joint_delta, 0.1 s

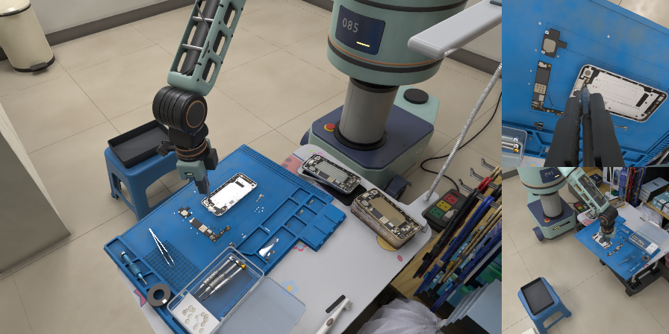R joints 11 93 34 48 -40 51 -112, 707 52 479, -6 8 -100, -76 -65 0, 10. Torso joints 20. Camera 945 521 1083, -44 -55 -71, -77 63 -1

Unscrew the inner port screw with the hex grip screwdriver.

R493519525465465539290490
